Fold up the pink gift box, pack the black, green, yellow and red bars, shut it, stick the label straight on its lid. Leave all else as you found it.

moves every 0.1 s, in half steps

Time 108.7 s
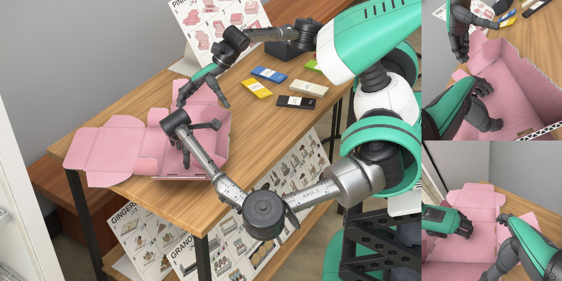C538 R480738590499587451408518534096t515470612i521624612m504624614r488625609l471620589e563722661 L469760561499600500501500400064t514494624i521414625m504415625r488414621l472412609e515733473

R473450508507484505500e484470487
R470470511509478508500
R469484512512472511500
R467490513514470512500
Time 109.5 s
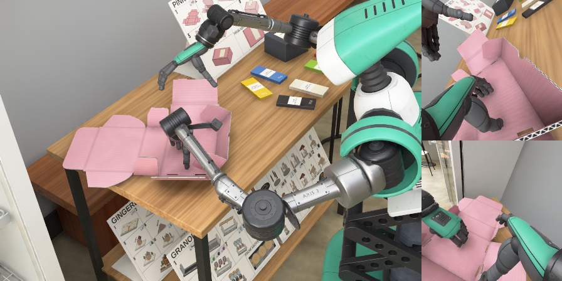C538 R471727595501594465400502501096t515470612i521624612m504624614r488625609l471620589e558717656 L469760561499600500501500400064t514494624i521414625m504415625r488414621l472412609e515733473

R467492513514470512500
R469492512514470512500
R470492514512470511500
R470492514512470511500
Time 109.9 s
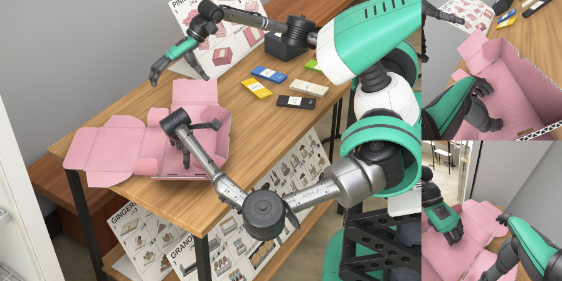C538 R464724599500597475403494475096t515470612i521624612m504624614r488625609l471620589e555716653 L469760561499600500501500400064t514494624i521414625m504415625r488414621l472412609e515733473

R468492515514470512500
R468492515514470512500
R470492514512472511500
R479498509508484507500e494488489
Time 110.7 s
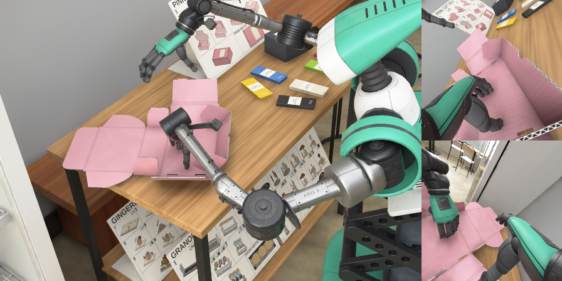C538 R458721603495599485413488452096t515470612i521624612m504624614r488625609l471620589e551713648 L469760561499600500501500400064t514494624i521414625m504415625r488414621l472412609e516733473

Rt500501501i501498502r500498501
Rt501506505i502492507m501495504r499481506l500494506
Rt501512508i502487509m501489508r500436497l503462517
Rt500515508i502487508m502485509r502424471l507429501
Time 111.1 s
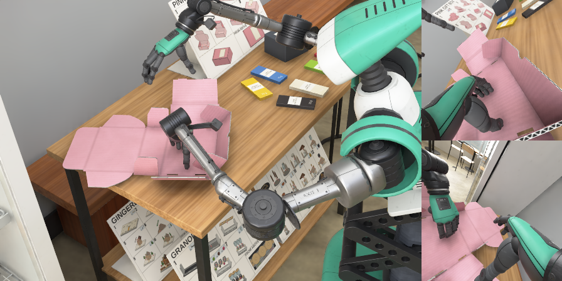C538 R458721603495599485413488452096t516478619i523614620m505616620r487576613l473594605e551713648 L469760561499600500501500400064t514494624i521414625m504415625r488414621l472412609e516733473

Rt500512506i501489505m501488507r503445455l507431467
Rm501493504r502480463l504462455
Rt500503501l501492472
Rl501500493
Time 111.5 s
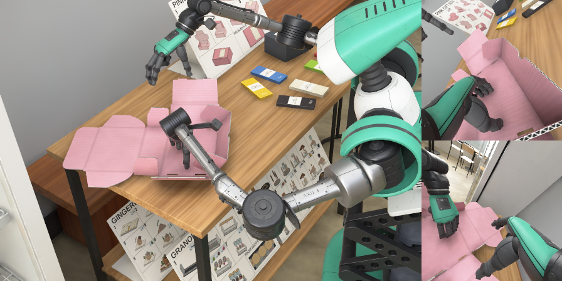C538 R458721603495599485413488452096t515488623i524606624m506607625r490540568l478539563e551713648 L469760561499600500501500400064t514494624i521414625m504415625r488414621l472412609e516733473

R493506501502498499500t500502501i500498501m500497500r500500497l501500497
R486514498505486503500i500497502m500497500l501500498
R479520496509476508500t500504501i500495501l500500497
R476524496513470510500t500505501
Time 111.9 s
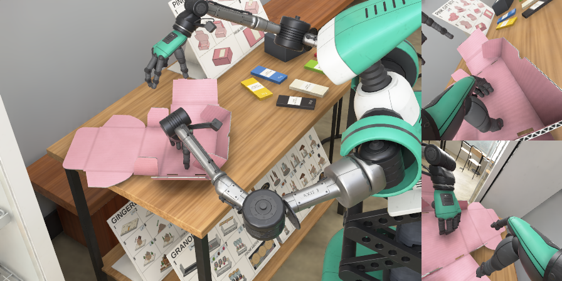C538 R457722602493599488418488444096t515490624i524602626m506604625r490540566l479539560e550713646 L469760561499600500501500400064t514494624i521414625m504415625r488414621l472412609e516733473

R476524496514470512500t500509502i500496501m500498500r500500499l500500498
R476526496513470510500t499503500i500501499m500495500r501500500l501500500
R478526497513470510500t499504500i500503498
R478524495512470511500m500495500l500500501
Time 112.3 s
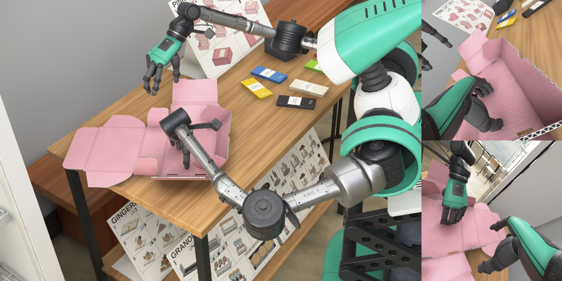C538 R453726602486599496435488425085t515497625i523595627m506600625r491540566l479539559e547714642 L469760561499600500501500400064t514494624i521415625m504415625r488414621l472412609e516733473

R478524497512470511500t500503500i501502498m500495500r499500500
R478524497513470510500t500503500i501497498m500495500
R476524496514470512500t500503500m500495500
R476524496514470512500t500503500i500499499m500495500
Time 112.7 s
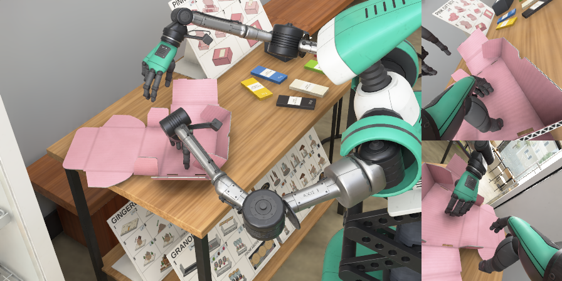C538 R448731601476597502457492410076t515502625i524592626m506593625r490540566l478539560e544714636 L469760561499600500501500400064t514494624i521414625m504415625r488414621l472412609e516733473

R478526497513470510500t500503500i500496500m500495500
R480526498512470511500t500503500i500495500m500495500
R480526498512470511500t500503500m500495500
R483528498512474508500t500503500i500496500m500495500
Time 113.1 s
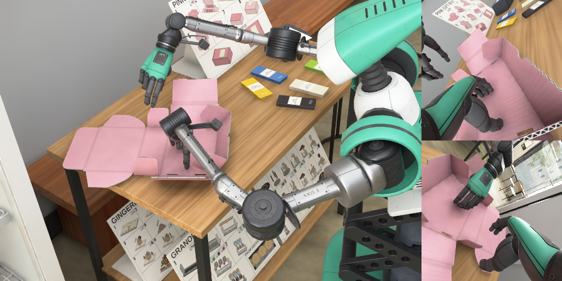C538 R445735601468595504478497402067t515505625i524587625m506586625r490540566l478539560e541713629 L469760561499600500501500400064t514494624i521415625m504415625r488414621l472412609e516733473

R485528497511480507500t500505500i500495500m500495500
R487528500505488503500t500503500i500495500m500495500
R490530500t500505500i500495500m500495500
R491532502t500503500i500495500m500495500
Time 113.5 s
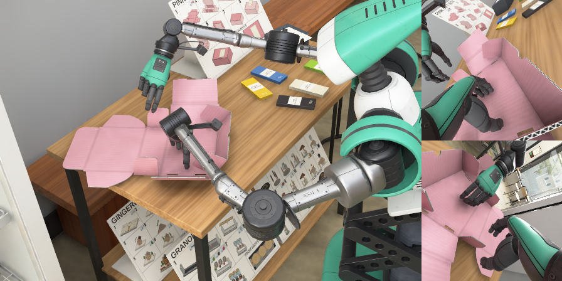C538 R443740600465593505485500401056t515510625i524581625m506580625r490540566l478539560e540713626 L469760561499600500501500400064t514494624i521414625m504415625r488414621l472412609e516733473

R493534501t500505500i500495500m500495500
R493534501i500495500m500496500
R493534501t500506500i500495500m500495500
R494534499i500495500m500496500
